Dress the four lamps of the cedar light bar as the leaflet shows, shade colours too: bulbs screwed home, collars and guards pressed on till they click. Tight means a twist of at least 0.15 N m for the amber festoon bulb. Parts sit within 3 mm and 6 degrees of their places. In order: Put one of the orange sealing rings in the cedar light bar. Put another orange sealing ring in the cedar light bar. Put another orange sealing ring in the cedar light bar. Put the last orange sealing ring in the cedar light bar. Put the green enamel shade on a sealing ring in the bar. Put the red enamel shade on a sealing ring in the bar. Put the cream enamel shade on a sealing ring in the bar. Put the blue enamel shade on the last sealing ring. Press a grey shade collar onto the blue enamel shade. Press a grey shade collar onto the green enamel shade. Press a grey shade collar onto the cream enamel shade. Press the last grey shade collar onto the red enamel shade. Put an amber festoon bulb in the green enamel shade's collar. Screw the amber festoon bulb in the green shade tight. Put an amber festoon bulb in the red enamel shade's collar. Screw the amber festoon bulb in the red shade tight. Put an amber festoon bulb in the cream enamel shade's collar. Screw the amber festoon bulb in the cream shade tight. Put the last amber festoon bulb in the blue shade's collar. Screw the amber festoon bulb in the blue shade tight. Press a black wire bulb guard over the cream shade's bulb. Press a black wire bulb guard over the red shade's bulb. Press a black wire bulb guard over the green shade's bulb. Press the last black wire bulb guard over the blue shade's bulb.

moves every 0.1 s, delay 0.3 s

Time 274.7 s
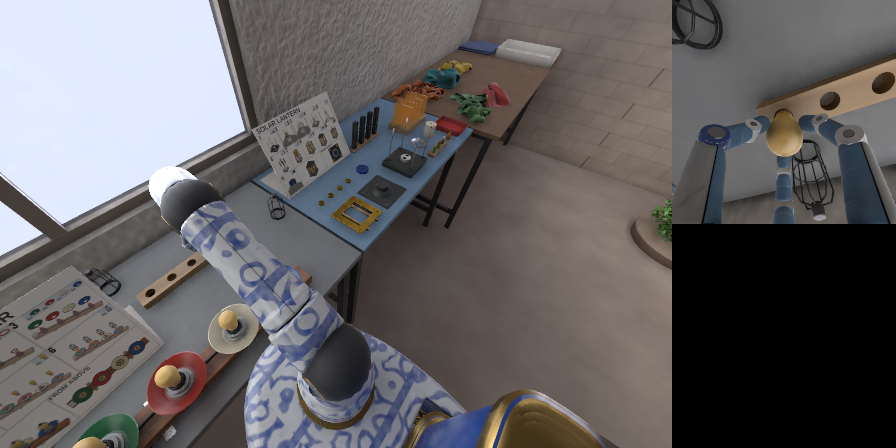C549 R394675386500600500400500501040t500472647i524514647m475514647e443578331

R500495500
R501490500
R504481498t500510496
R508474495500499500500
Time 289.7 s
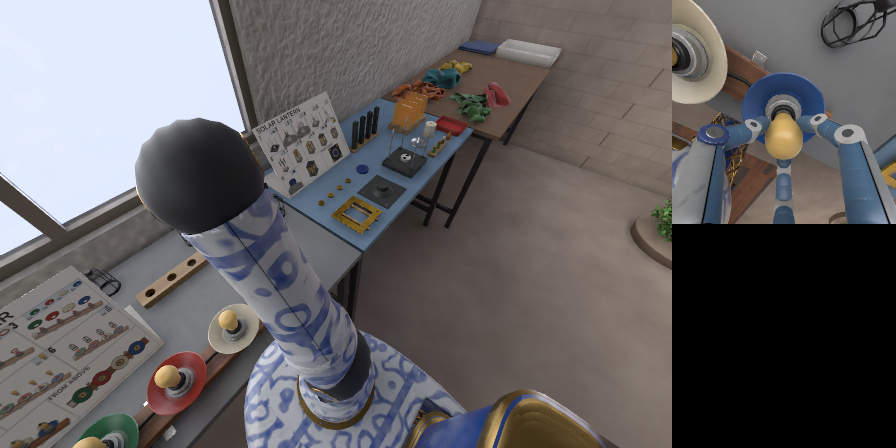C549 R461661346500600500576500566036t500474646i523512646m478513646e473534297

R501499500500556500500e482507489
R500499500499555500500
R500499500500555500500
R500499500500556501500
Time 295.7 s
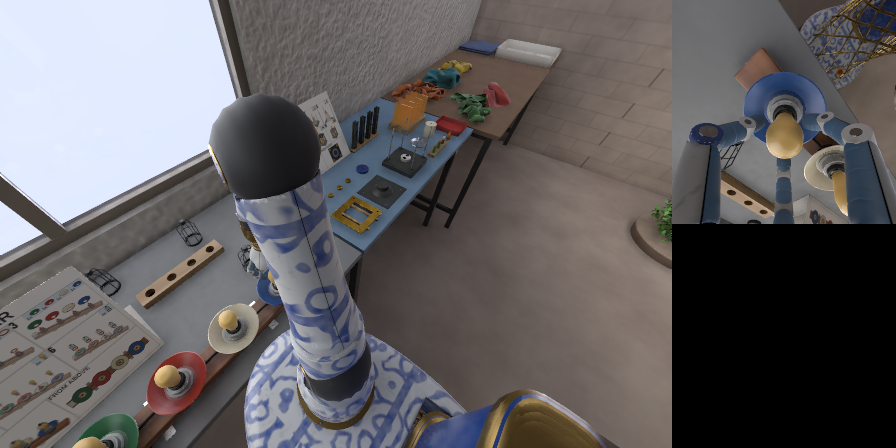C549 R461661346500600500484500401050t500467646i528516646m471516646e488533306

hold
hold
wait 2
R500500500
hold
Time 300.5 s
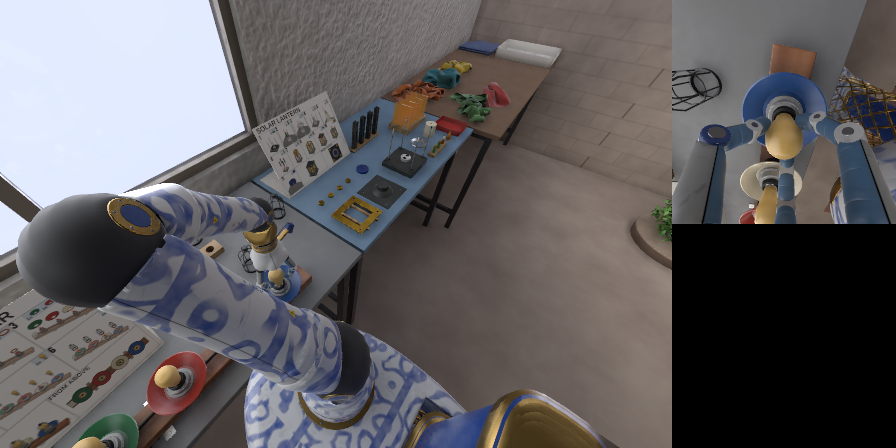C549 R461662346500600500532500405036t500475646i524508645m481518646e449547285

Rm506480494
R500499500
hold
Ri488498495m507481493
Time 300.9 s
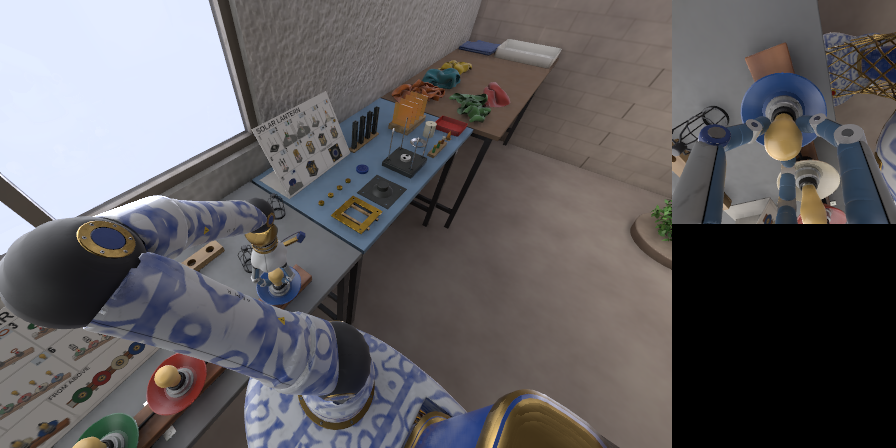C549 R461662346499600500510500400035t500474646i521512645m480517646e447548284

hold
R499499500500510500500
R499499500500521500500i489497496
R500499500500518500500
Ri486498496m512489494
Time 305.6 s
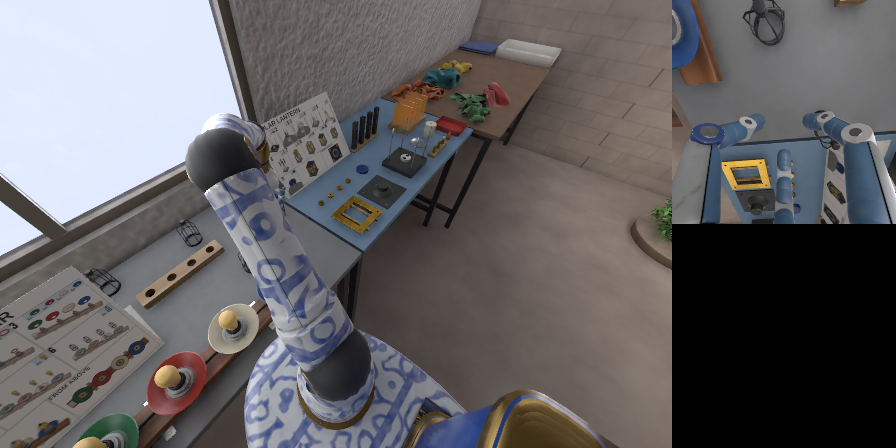C549 R449651405500600500458500591050t500467647i529516646m472517646e465556333

R496502520501457500500
R496502520500457499500e504518517
R496502523500457499500e503522518
R495502525500458500500
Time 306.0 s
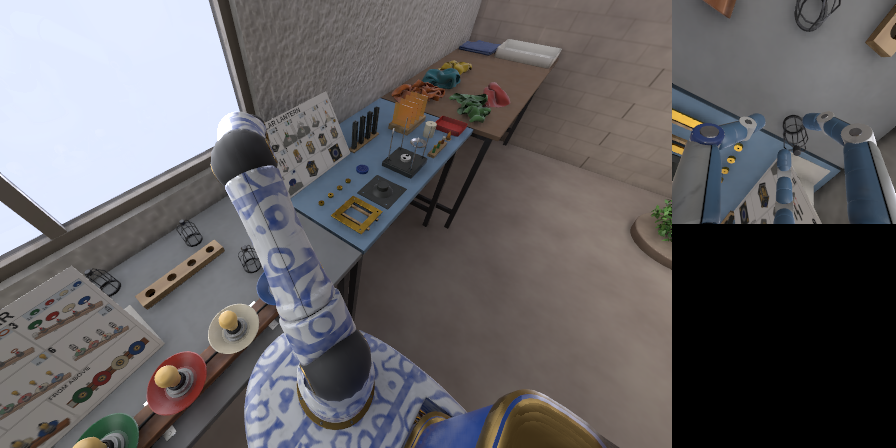C549 R448652413500600500412500547050t500467647i529516646m472517646e469562341

R494505528500463500500
R494508531501470500500
R495512525501481500500
R497514515501492500500
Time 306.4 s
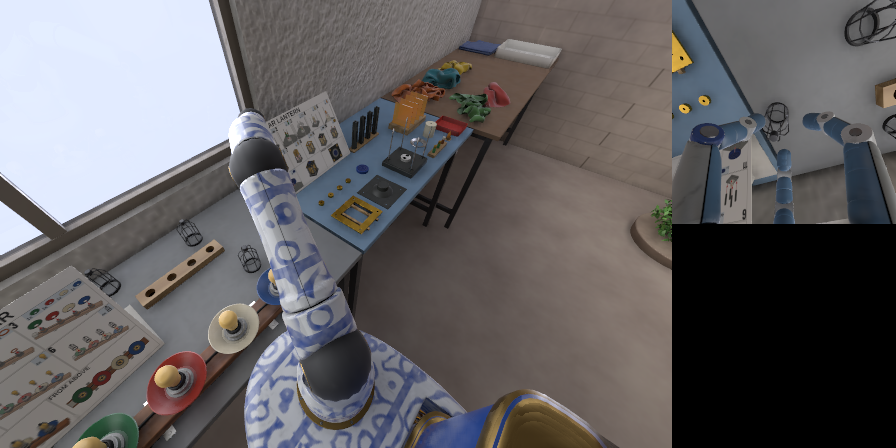C549 R446653424500600499401500486050t500467647i529516646m472517646e471574350

R498511507
R499506503
R500502501500500501500
hold
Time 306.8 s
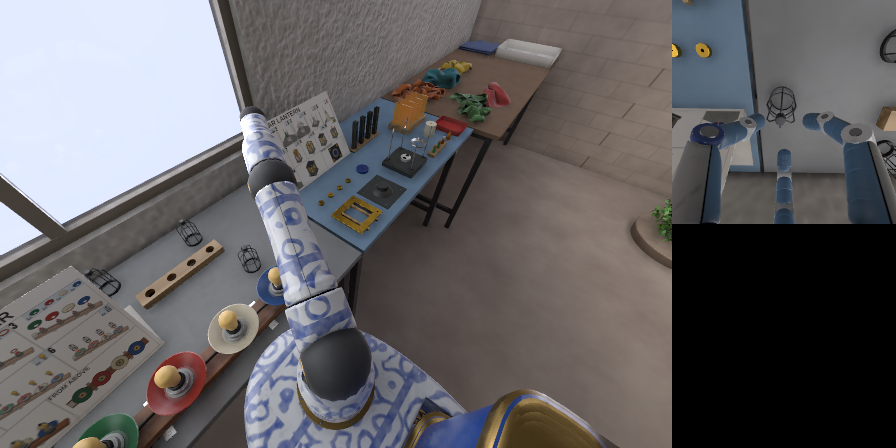C549 R444658432501600500407501463050t500467647i529516646m472517646e471588356

hold
R500503500t500504500i496498500m503498500
R501507499t500505500m504497500
R501510499t500505500i496498500
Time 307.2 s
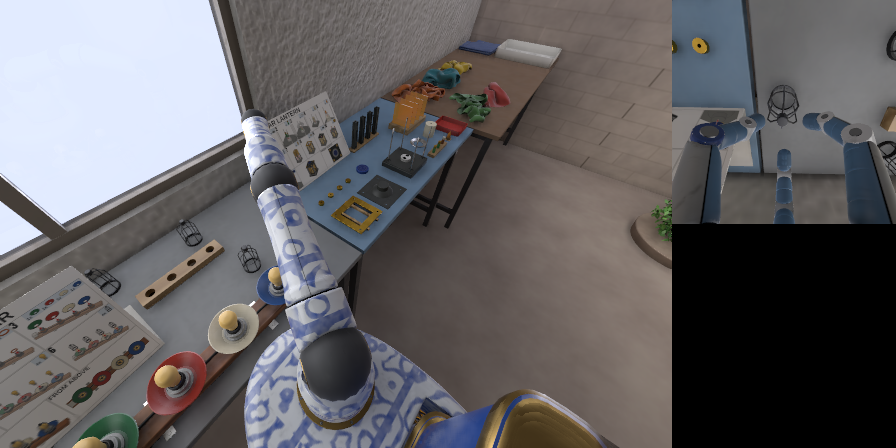C549 R444659433500600500407500463050t500467647i529516646m472517646e471589357

R501510500t500504500i496498500m504498500
R500511500t500508497i490494496m510494496
R500512500t500501500i499499500m501499500
R500508500t500506498i493496497m507496497
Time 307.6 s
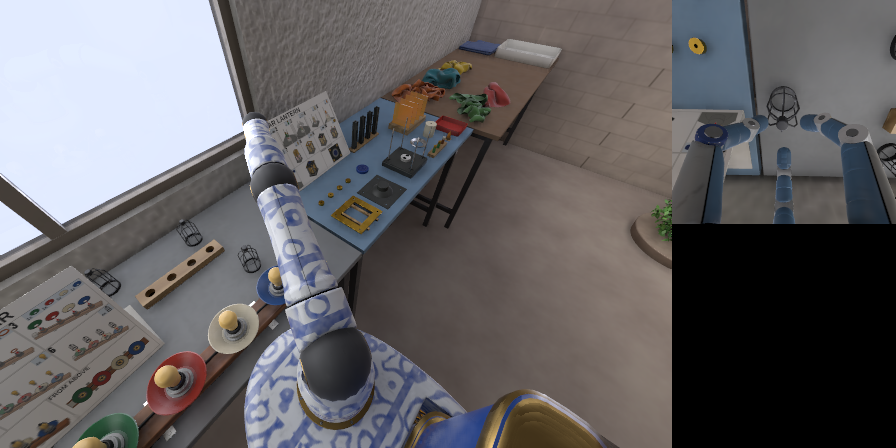C549 R444662433500600500407500463041t500472647i525514646m475514646e471589357

Rt500497502i503502502m497502502
Rt500498501
hold
Rt500502500i499500501m501500501
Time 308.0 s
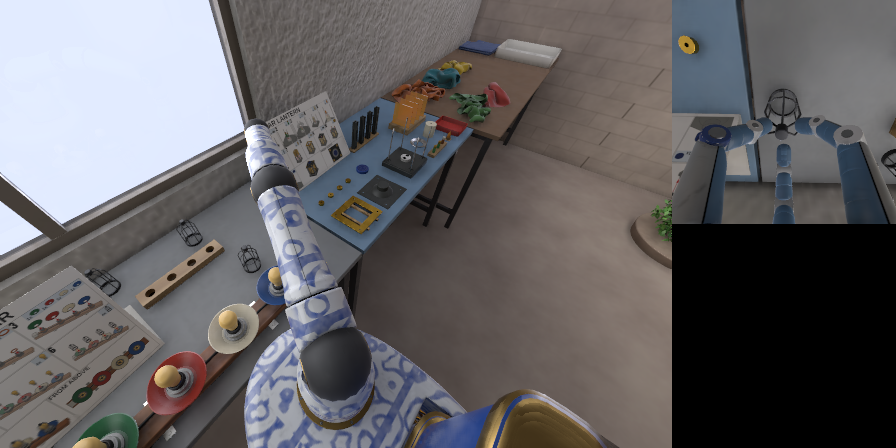C549 R444666433500600500407500463029t500477645i519511645m481511645e471590357

Rt500509500i494496500m507496500
Rt500512500i490494500m510494500
Rt500511500i490494500m510494500
Rt500503499i495497498m505497498
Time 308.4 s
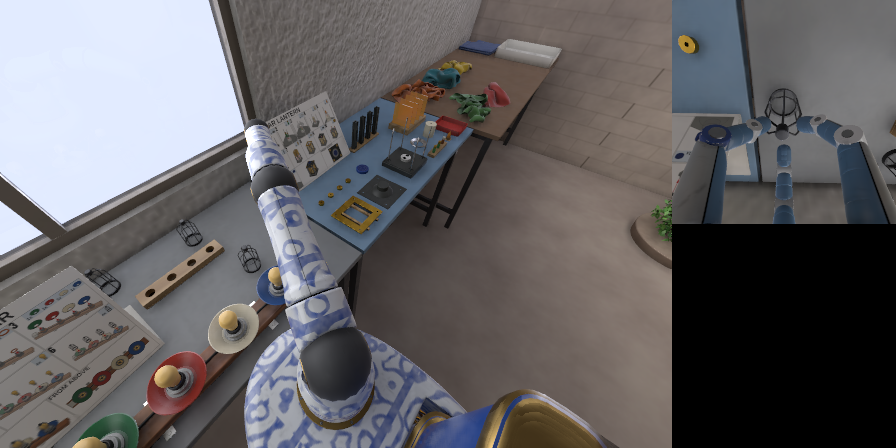C549 R444666433500600500407500463033t500476646i521512647m479512647e471590357

Rt500501500i499499500m502499500
Rt500502499i498499499m503498499
Rt500508497i491495496m509495496
Rt500513494i484492492m515491492
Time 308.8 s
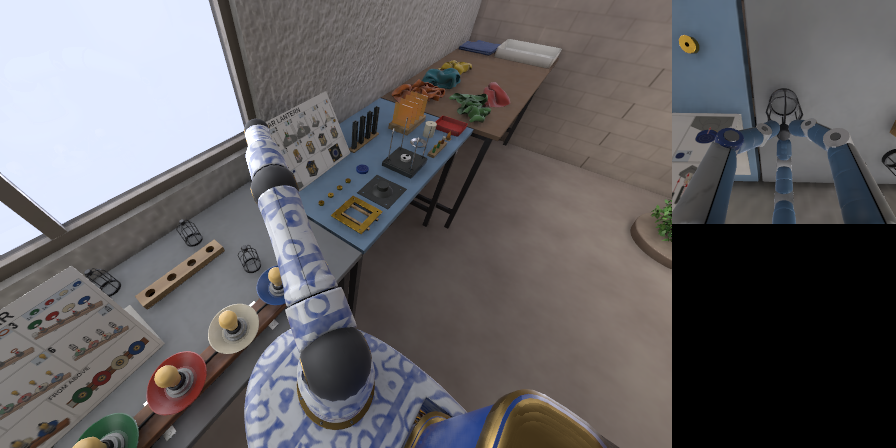C549 R444666433500600500407500463014t500485647i513507646m487508647e471590357

Rt500515492i482490489m518489488
R500499499i483491490m517490489
R500495499i484491490m517490489
R500488498
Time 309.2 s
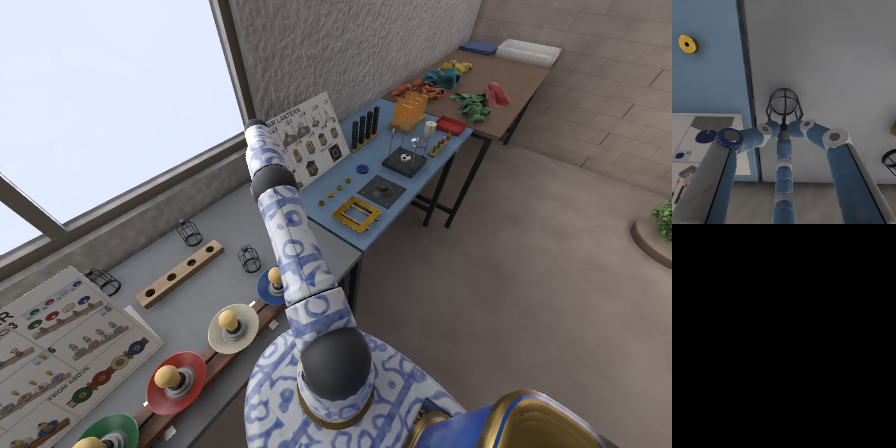C549 R444666433500600500407500463011t500487646i511506646m488507646e471590357

R500480492
R499474483
R497472468
R496474454
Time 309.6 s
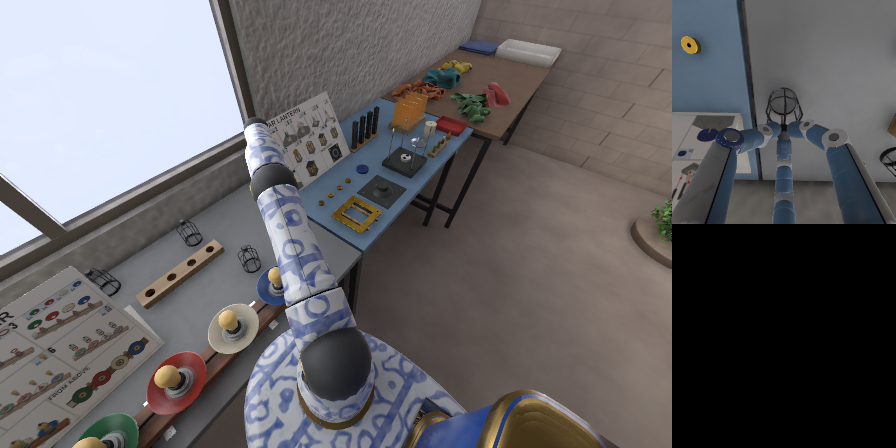C549 R444662432500600500407500463010t500487646i511506646m489507646e471585355

R497474445
R497474442
R496474441
R495474440
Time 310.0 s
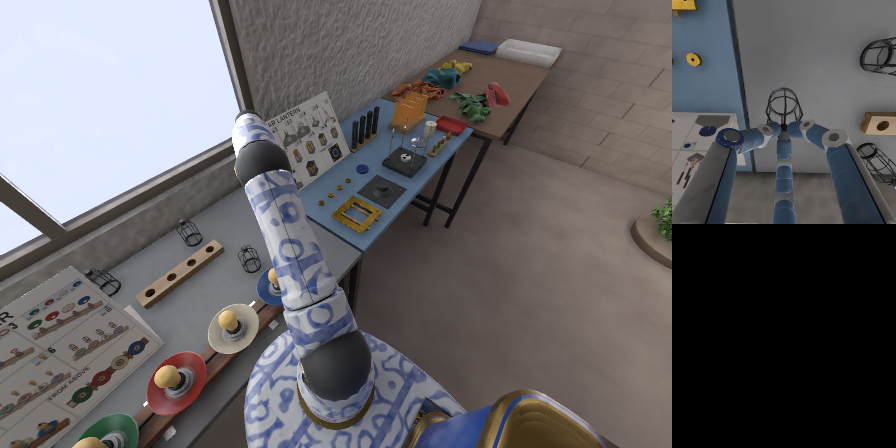C549 R443651417500600501407500463010t500487646i511506646m489507646e471561341

R495474440
R496475440
R495478439
R495481438
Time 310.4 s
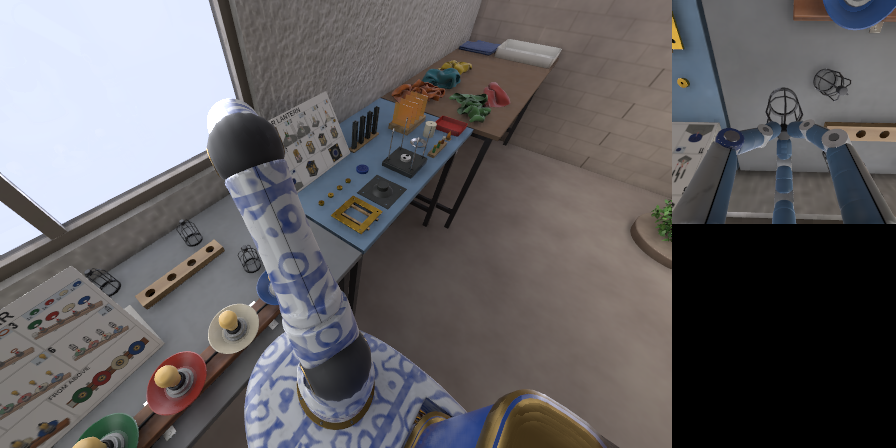C549 R442640391500600501407500463010t500487646i511506646m489507646e475543321

R495483437i485490490
R495484437
R495485437
R495485438
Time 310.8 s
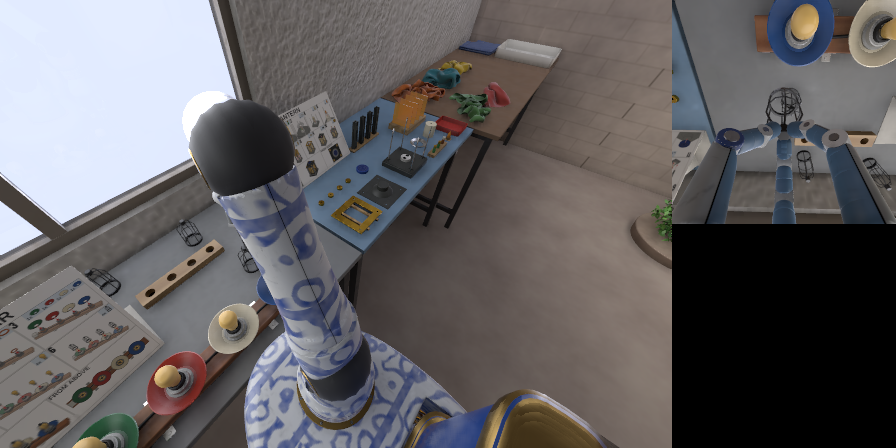C549 R440632365500600501407500463010t500487646i511506646m489507646e484532302

R495485438
R495486441499501500500
R496490449
R497494458498500500500
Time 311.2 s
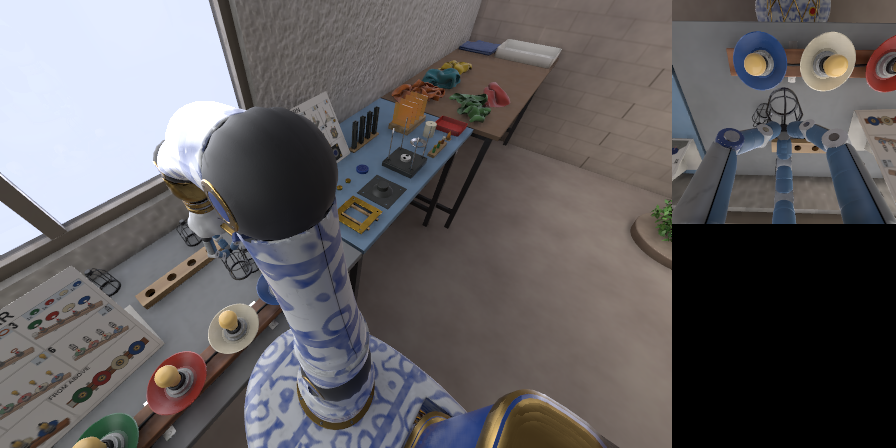C549 R438625339500600501407501463010t500487646i511506646m489507646e495528287

R497502471
R498508483
R498508492
R499504497
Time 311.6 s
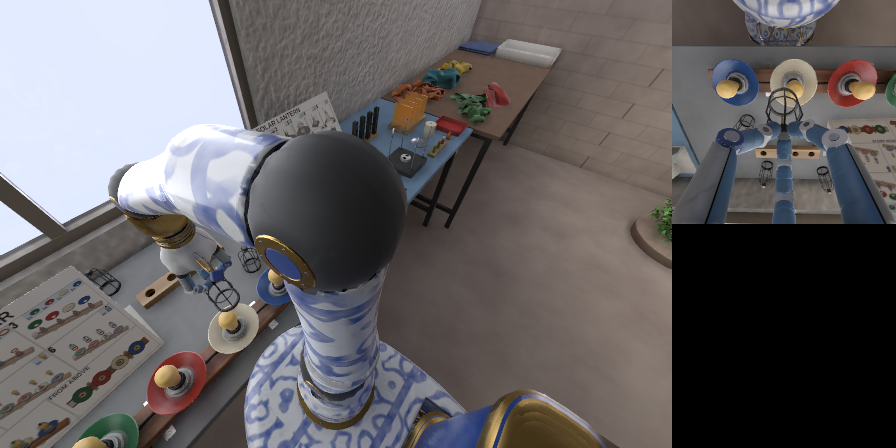C549 R437622318500600501407501464010t500487646i511506646m489507646e503528281

hold
hold
hold
hold
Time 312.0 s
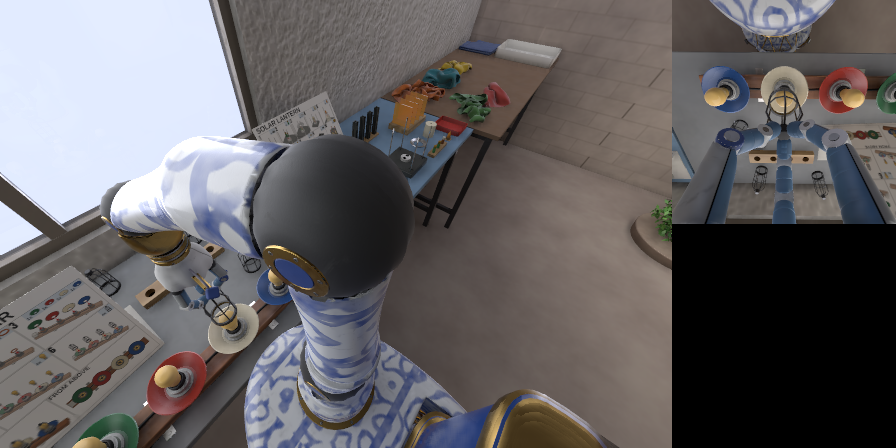C549 R436625315500600500407501464010t500487646i511506646m489507646e502528281

hold
R501504500501500502500
R501508499501500503500i485489490m516489489
R501514499
R500520500
R499527500
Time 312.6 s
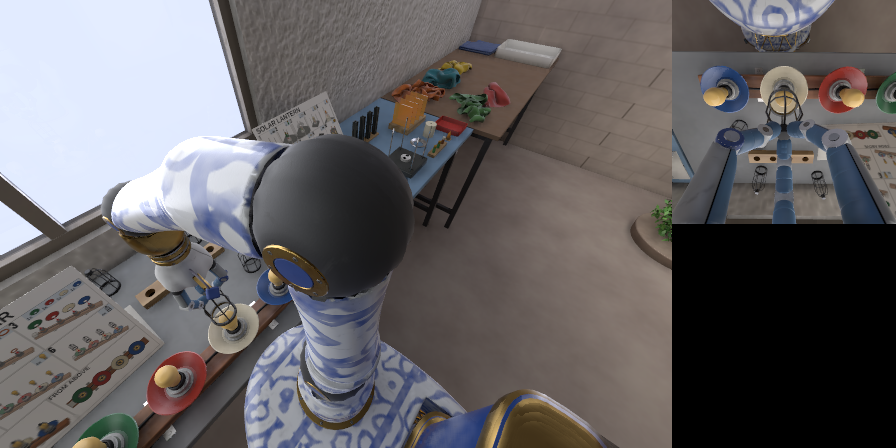C549 R437626315499600501407499464010t500487646i511506646m489507646e503528280

R499530500
R500530500
R500527500
R500522500
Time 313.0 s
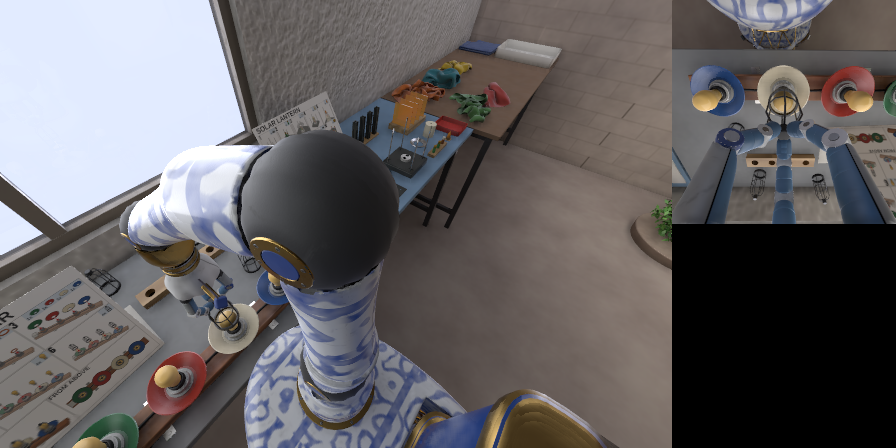C549 R437636315498600501407499464010t500487646i511506646m489507646e497528284

R501518500
R500510500
hold
Rt500512494i488491492m513490491
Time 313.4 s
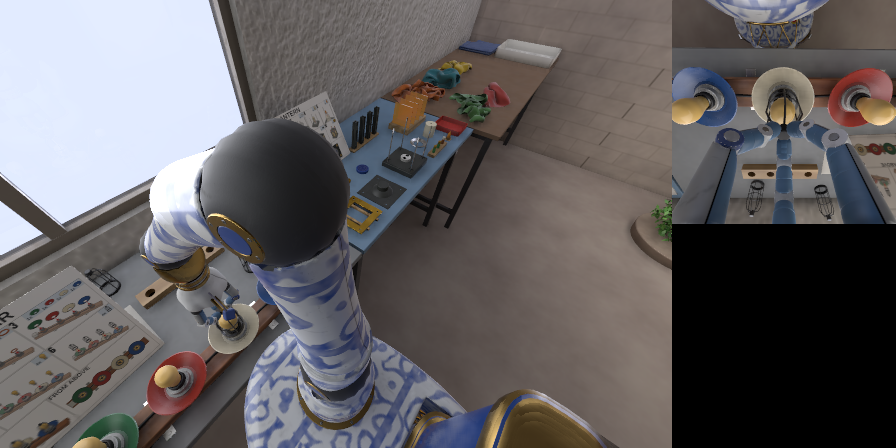C549 R437647315498600501407499464010t500487646i511506646m489507646e491529288

Rt500510495i490493494m511491493
R501500500t500512495i488492493m513490492
R501503500t500514492i484490490m516488489
R501506500t500515492i484489490m517488489
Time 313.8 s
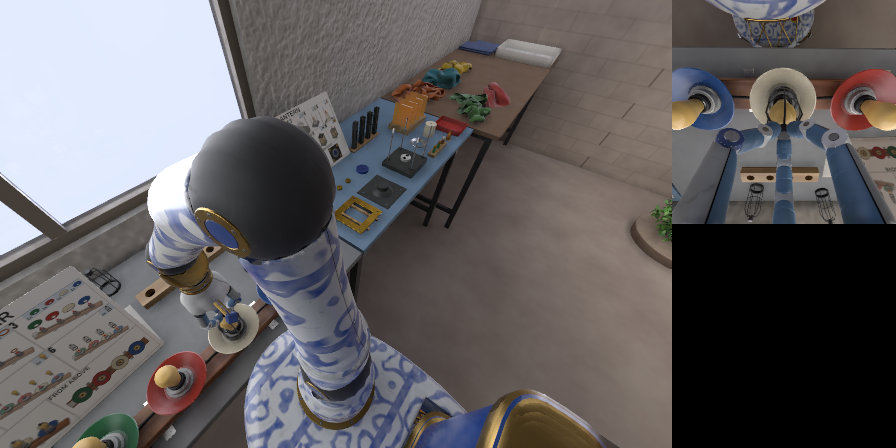C549 R436648315498600501407498464010t500487646i511506646m489506646e490529288

R500509500
R500510500
R500510499t500517491i482488488m520487486
Rt500519490i478488485m523487484
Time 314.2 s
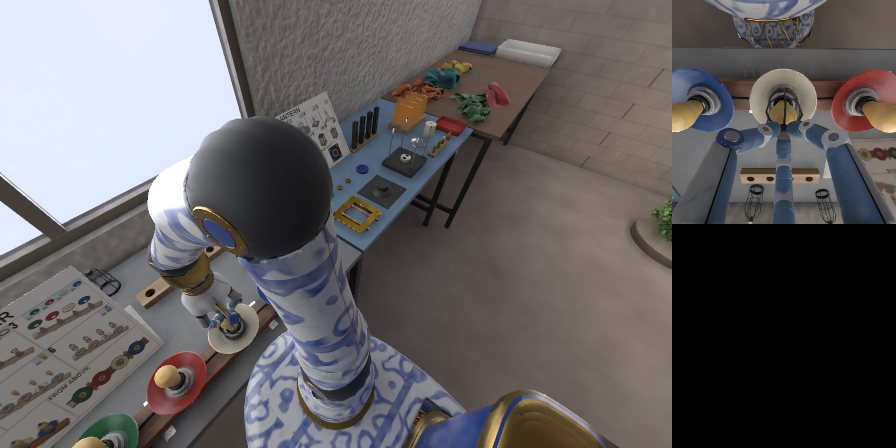C549 R437650315498600501407498464010t500487646i511506646m489506646e489529289

R501506499t500521488i476486482m526486481
R501502499
R501500499
R501498499
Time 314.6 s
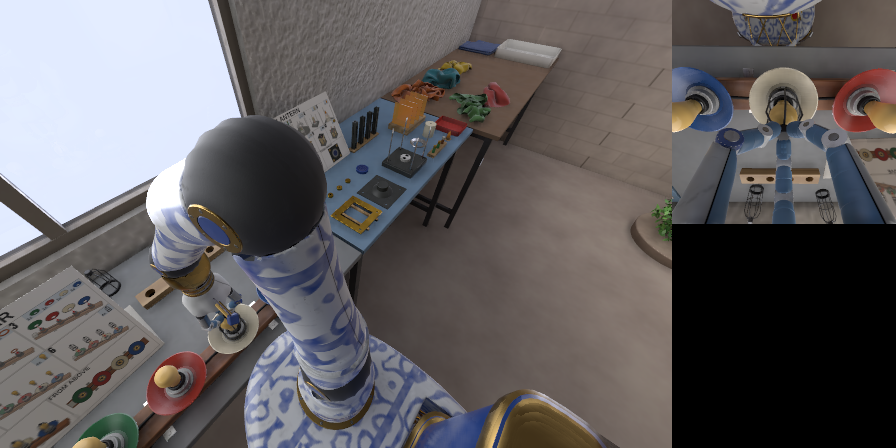C549 R436650315497600502407498464010t500487646i511506645m489506646e489529289

hold
hold
R500499500
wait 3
R500500500
hold
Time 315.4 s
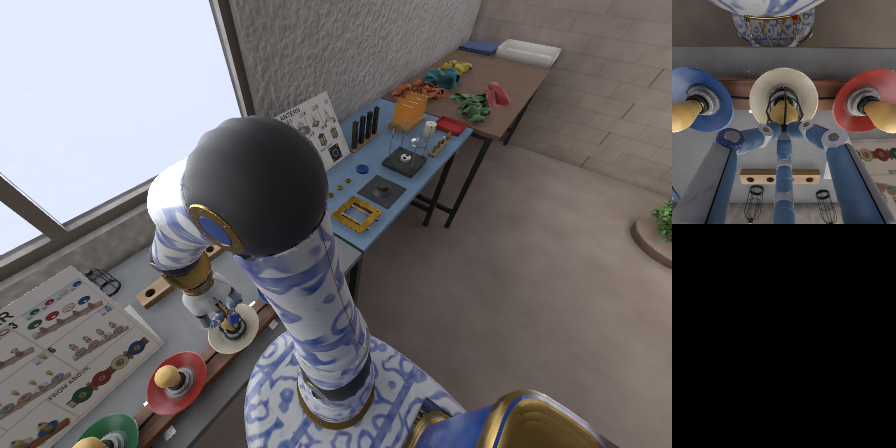C549 R437650315498600501407498464009t500488646i511506645m489507646e489529289

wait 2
Rt500519489i477487483m524486482
R501499499t500509495i488493493m512493493
R501499498t500499500i500500501m501500500
Ri501500500m499500500
Rt500499500i502501500m499501500
Rt500498499i502501499m499501499
Rt500497500i503502500m499501499
Rt500490500i508505500m493505499
Rt500490501i509505501m491506499
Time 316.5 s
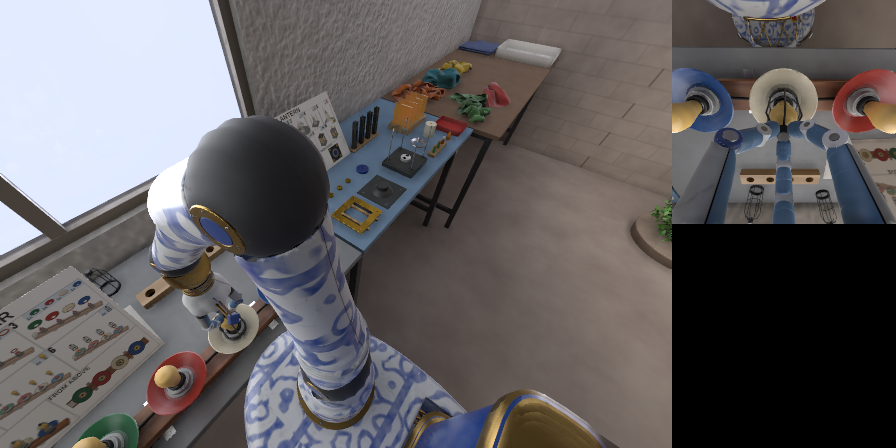C549 R437650315498600501407498464014t500485646i512507646m485508647e489529289

Rm492505500
Rm496502501
Ri502501500
Rm501499500
